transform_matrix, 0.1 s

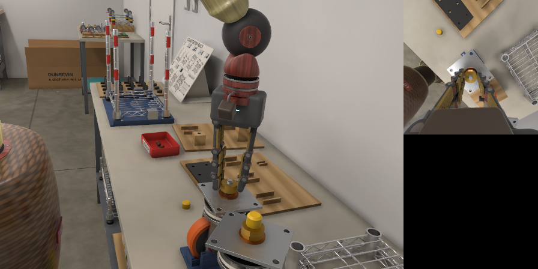R 539 -75 195, 0 0 -100, 88 -48 0, 32. Base. Camera 338 -684 542, 20 90 -38, 98 -19 7
matrix: 0.476 0.879 0.001 0.539 0.879 -0.476 0.001 -0.075 0.001 0.000 -1.000 0.195; gripper: 0.032
base: 0.000 0.000 0.000

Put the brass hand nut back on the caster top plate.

matrix: 0.870 0.493 0.000 0.540 0.493 -0.870 0.000 -0.075 0.000 0.000 -1.000 0.193; gripper: 0.026
